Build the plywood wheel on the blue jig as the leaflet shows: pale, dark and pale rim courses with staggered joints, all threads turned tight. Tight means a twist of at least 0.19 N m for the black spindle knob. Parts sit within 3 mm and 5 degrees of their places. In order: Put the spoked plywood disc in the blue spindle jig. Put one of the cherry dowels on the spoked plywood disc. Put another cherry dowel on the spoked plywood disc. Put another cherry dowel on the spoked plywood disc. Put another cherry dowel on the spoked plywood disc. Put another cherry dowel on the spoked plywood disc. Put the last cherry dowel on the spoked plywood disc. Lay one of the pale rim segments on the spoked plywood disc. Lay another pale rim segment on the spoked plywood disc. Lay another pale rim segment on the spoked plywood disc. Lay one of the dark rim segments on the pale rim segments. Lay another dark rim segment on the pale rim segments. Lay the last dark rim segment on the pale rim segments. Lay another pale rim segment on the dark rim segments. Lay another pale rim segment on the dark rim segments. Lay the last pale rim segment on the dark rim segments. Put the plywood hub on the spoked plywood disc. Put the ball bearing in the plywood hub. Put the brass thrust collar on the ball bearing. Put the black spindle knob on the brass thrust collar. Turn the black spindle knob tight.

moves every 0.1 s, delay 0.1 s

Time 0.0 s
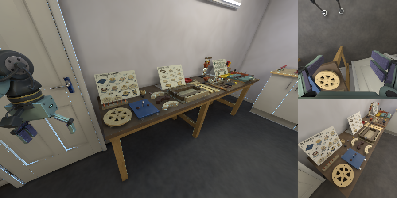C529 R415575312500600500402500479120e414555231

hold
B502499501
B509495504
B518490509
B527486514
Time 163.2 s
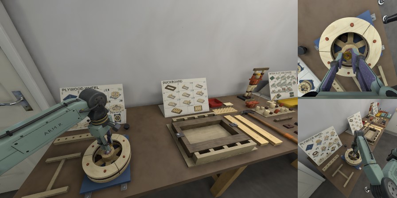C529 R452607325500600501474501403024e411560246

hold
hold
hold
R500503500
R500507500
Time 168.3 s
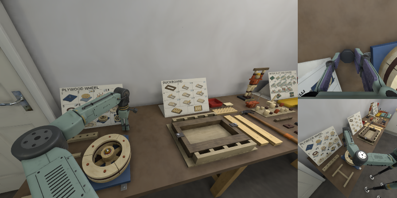C529 R462627377500600500500500400040e426567295

hold
R500484500500498500500
R499467498500495500500
R498454490500490500500e501475490
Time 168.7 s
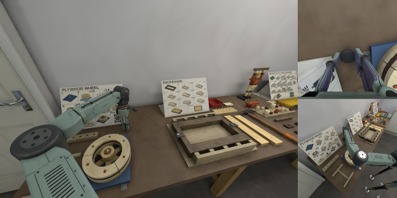C529 R462622377500600500502500400039e426566294

R496454482500487500500e499471484
R493461469500484500500e492475472
R491472458499482500500e486480461
R489486450499482499500e483486455
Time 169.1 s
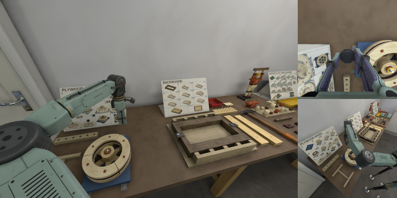C529 R460604367499600501523501403039e424555287

R488495446499481499500e483490450
R487500446499482500500e485494449
R487501445498483500500e488495446
R488501448498484499500e492496448
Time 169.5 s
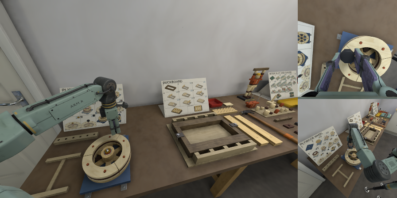C529 R455602344499600501548501412039e417551265

R489502451499486499500e495498450
R492505463499491500500
R495507477499495500500
R498506489
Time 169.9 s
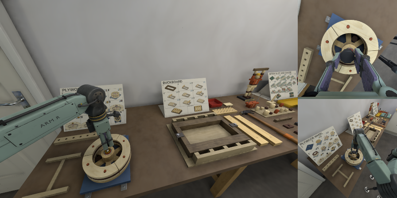C529 R451603326499600500563501422039e415550244

hold
hold
hold
R500503500
R500505500
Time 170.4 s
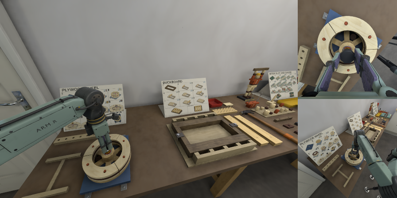C529 R450604324500600500564500423039e414551242

R500506500
R500506500
R500504500
hold
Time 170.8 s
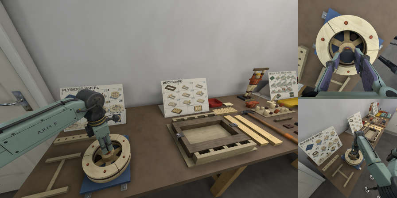C529 R450607324500600500564500423039e414552242

R500501500500500500500
hold
R500501500500504500500
R500501500500524500500
R500501500500546500500e493520505
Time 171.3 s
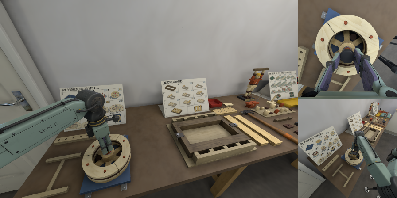C529 R450607324500600500562500422039e414552242

R500501500500555500500
R501501500500558500500e492525508
R500501500500559500500e496512503
R500501500500559500500e498506501
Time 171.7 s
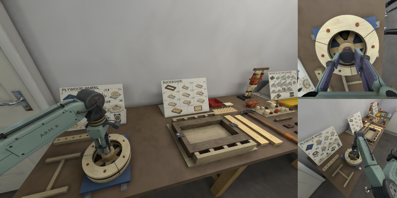C529 R451606324499600500492500400039e411561245

R500501500500558500500e500500499
R500501500500559500500e499503499
R501501499500557500500e500500498
R500501499500558500500e499504499
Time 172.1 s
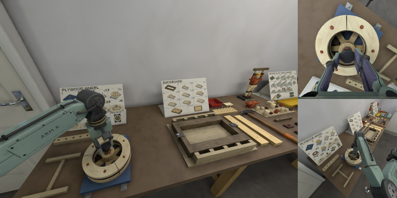C529 R450607324499600500418499443039e410562245

R500501499500558500500e499502498
R500501499500559500500e499504500
R500501499500558500500e500500498
R500501499500559500500e500501499
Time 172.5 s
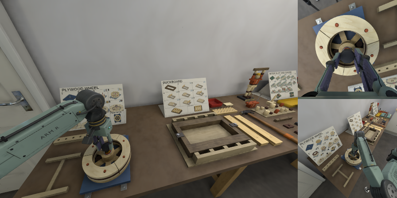C529 R451607324499600501403499525039e410563245

R500501499500558500500e501497498
R500501499500558500500e499503500
R500501499500558500500e500500499
R500501499500557500500e500503502
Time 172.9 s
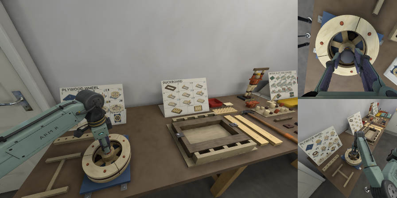C529 R451607324500600501457499590039e410563245

R500501500500559500500e501498500
R500501500500558500500e500500500
R500501500500557500500e500499500
R500501500500557500500e500501501
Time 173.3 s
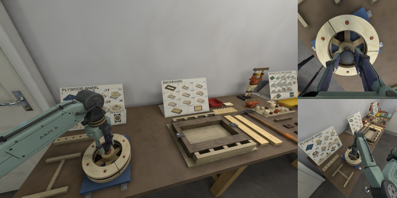C529 R451607324500600501542499591039e410563245

R500501500500558500500e500500500
R500501500500559500500e498508503
R500501500500557500500e496517507
R500501500500555500500e496521509
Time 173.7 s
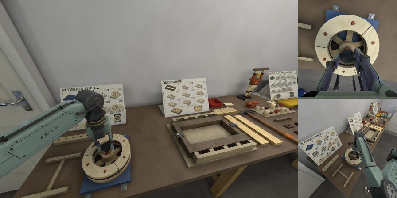C529 R450607324500600500596500528039e410564245

R500501500500534500500
hold
hold
R500501500500500500500
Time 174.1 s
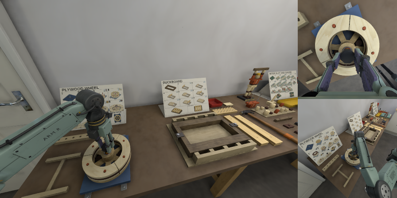C529 R450607324500600500597500476039e409570248

hold
R500501500500500500513
hold
hold
hold
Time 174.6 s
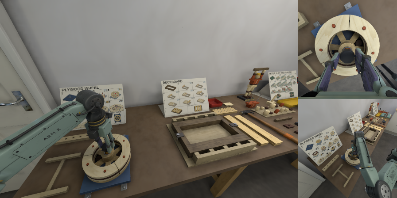C529 R451607324500600500597500476051e409570248

R500500500500496500500
R500500500500476500500e502489496
R500499500500455500500
R500499500500446500500e505478491
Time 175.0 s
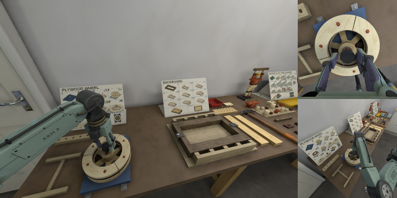C529 R451607324500600500600500500053e409568247

R500500500500445500500
R500499500500444500500e507476491
R500499499500443500500e509472491
R500500499500444500500e506482494
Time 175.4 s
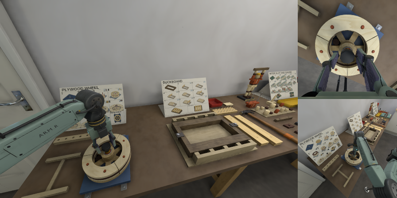C529 R450607324500600500566500575053e412558243

R500500500500444499500e502494497
R500500500500444500500e499503500
R500500500500444500500
R500500500500444500500e499502500
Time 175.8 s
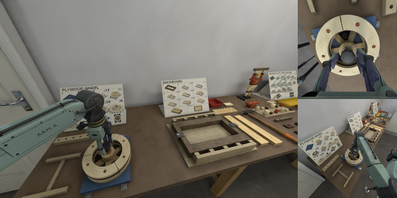C529 R451607324500600500488500599053e413554242

R500500500500444500500
R501500501500445500500e500500501
R500500500500443500500e501500501
R500500500500444500500e500501501
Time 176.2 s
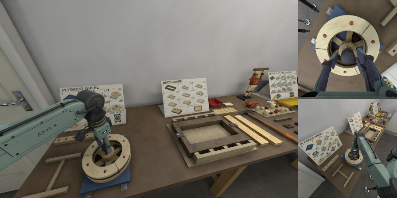C529 R451607324500600501413500549053e413553242

R500500500500443500500e499502501
R500500501500444500500e500499501
R500500500500444500500e499502501
R500500500500443500500e500500500
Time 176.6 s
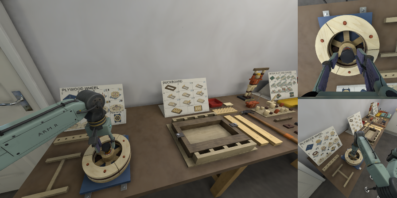C529 R451607324499600500403499477053e413554242

R500500500500443500500e499502501
R499500500500444500500
R500500500500444500500e500499500
R500500500500443500500e499503501
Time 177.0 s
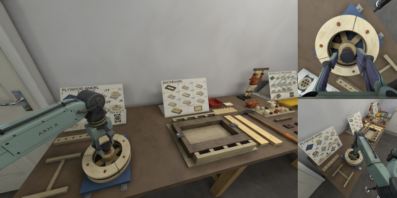C529 R450607324499600500453499412053e414553242

R500500500500445500500e500501501
R500500500500443500500e501498499
R500500500500447500460e500499499
R500500500500468500460
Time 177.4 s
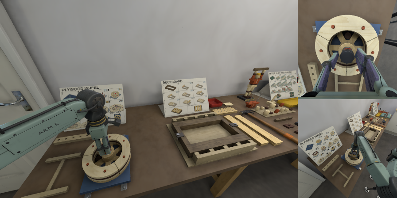C529 R451607324499600499535500406053e414553242

R500500500500489500460
R500500500500498500460
R500500500500500500460
R500500500500500500490
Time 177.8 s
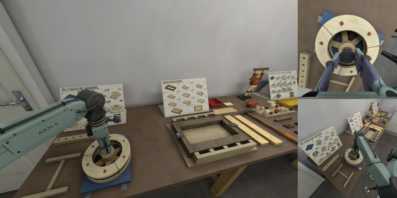C529 R451607324499600499552500415040e414552242

R500500500500500500490
R500500500500500500490
R500500500500504500500
R500500500500524500500
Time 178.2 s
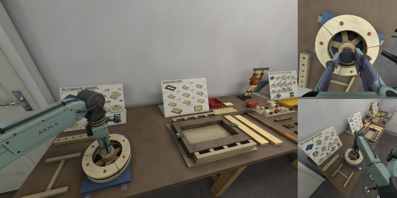C529 R451607324499600499551500414039e414552242

R500500500500546500500
R500500500500555499500e492525507
R500500500500558499500
R500500500500557500500e498507502
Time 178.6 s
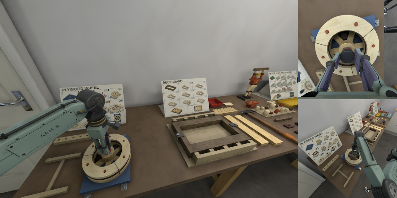C529 R451607324499600500488500401039e411560244

R500500500500558500500e500499499
R500500500500557500500e501496498
R500500500500558500500e500500499
R500500500500558500500e500500499
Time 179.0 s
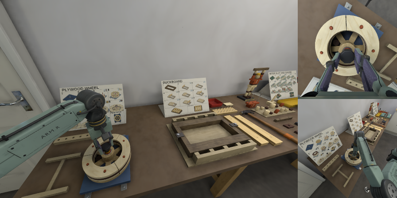C529 R451607324499600500416499445039e411562245

R500500500500556500500e499503500
R500500500500557500500e499502499
R500500500500558500500e499503500
R500500500500558500500e500499499
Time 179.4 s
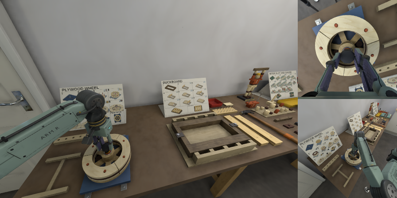C529 R451607324499600501404499527039e410563245

R500500500500557500500e500500499
R500500500500556500500e500500499
R500500500500557500500e499503500
R500500500500557500500e500500500
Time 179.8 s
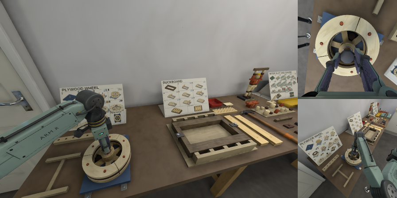C529 R451607324500600501458499591039e410563244

R500500500500557500500e501496499
R500500500500558500500e500500500
R500500500500558500500e500499500
R500500500500558500500e500501501
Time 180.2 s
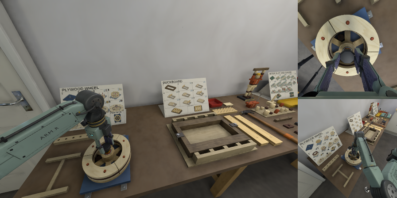C529 R450607324500600500540500591039e410563244

R500500500500558500500e500499500
R500500500500557500500e500501501
R500500500500558500500e498509504
R500500500500558500500
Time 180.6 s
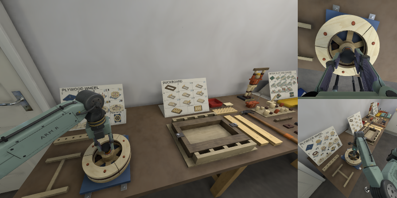C529 R450607324500600500596500529039e410563245

R500500500500553500500e496521509
R500500500500533500500
R500500499500513500500
hold
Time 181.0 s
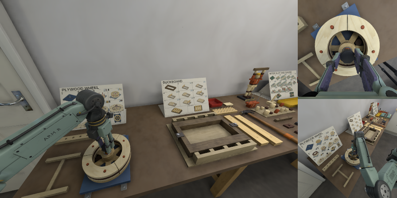C529 R450607324500600500595500468039e409570248

hold
R500500500500500500513
hold
hold
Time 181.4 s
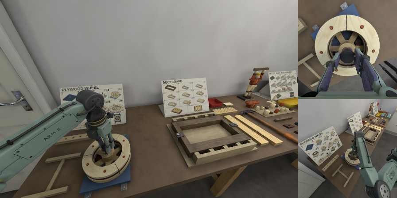C529 R450607324500600500594500467041e409571248

hold
R500500500500496500500
R500500500500476500500e502489496
R500500499500454500500
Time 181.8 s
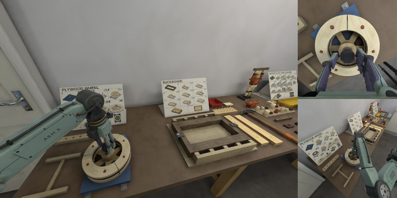C529 R451607324500600500598500481053e409569247

R500500499500444500500e505478492
R500500500500443500500e506475491
R500500500500443500500e507475491
R500500499500443500500e508476491
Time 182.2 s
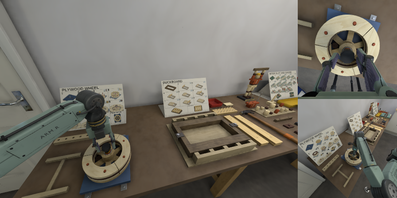C529 R451607324500600500585500552053e411562244

R500499500500444500500
R500499500500443499500e503492497
R500500500500443500500e500499499
R500500500500444500500e500500499
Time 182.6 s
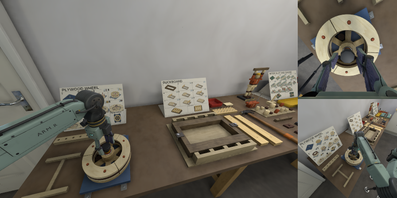C529 R451607324501600500517500599053e413554242

R500500500500442500500e499503500
R500500500500442500500e500499499
R500500500500444500500e500500501
R500500500500444500500
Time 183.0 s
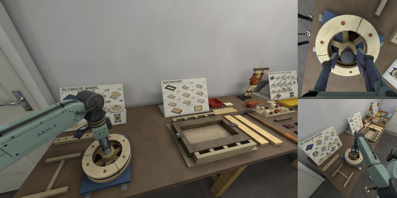C529 R451607324500600500437500577053e413554241

R500500500500442500500e500500501
R500500500500442500500e500501501
R501500501500444500500e500501503
R500500500500442500500e499503502
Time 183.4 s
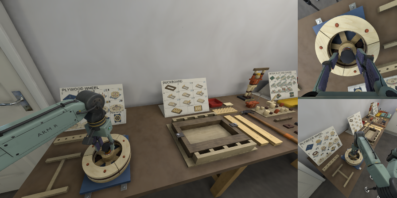C529 R451607324499600501400499502053e413553241

R500500500500443500500e500499500
R500500500500443500500e499502501
R500500500500443500500e500499500
R500500500500447500460e499503501
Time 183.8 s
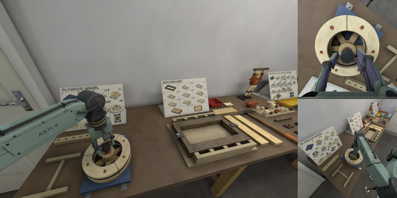C529 R451607324499600500441500419053e413554242

R499500500500467500460
R500500501500488500460
R500500500500498500460
R500500500500500500460
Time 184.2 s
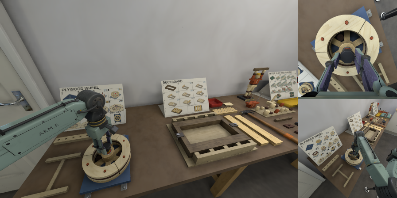C529 R451607324499600500468499405041e413554242

R500500500500501500490
R500500500500501500490
R500500500500500500490
R500500500500504500500
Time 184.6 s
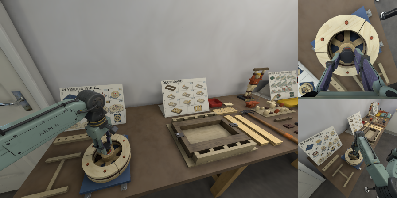C529 R451607324499600500467499406040e413554242

R500500500500524500500
R500500500500545500500
R500500500500555499500e492525507
R500500500500556499500e496513503
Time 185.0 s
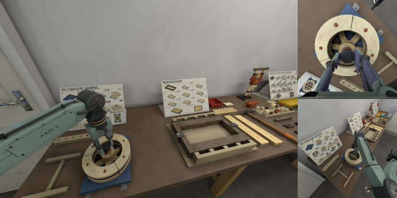C529 R451607324499600500429499429039e411559244

R500500500500557500500e499504501
R500500499500557500500e500500498
R500500499500557500500e500501499
R500500499500556500500e500500499
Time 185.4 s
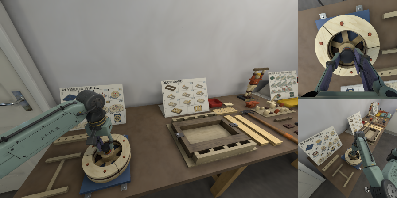C529 R451607324499600500400499506039e410563245

R500500500500558499500e499503500
R500500499500557500500e500500499
R500500499500557500500e500501499
R500500499500558499500e500501499
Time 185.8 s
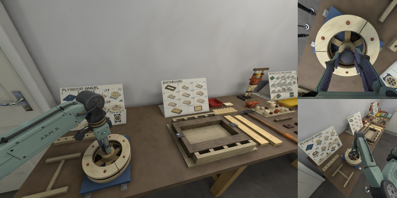C529 R451607324500600501440499580039e410563244

R500500499500558500500e500501500
R500500500500557500500e501496499
R500500500500557500500e500501501
R500500500500558500500e500499500
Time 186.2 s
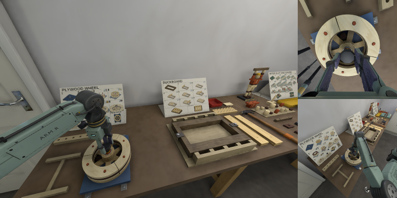C529 R451607324500600500522499598039e410563244

R500500500500556500500e500501502
R500500500500558500500e500499500
R500500500500558500500e499504502
R500500500500557500500e497512505
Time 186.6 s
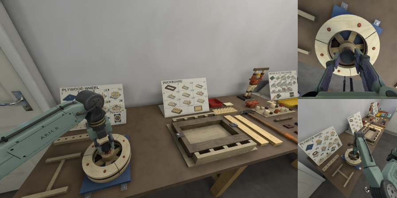C529 R451607324500600500588500548039e410563245

R500500500500556500500
R500500500500554500500e496521508
R500500500500533500500
R500500500500513500500
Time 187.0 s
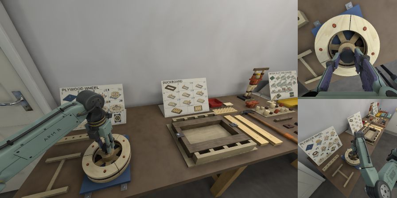C529 R451607324500600500596500472039e409570248

hold
hold
R500500500500499500513
hold
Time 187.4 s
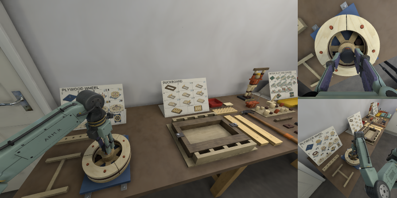C529 R450607324500600500594500467040e409571248

R500500500500500500500
hold
R500500500500496500500
R500500500500476500500e502490497
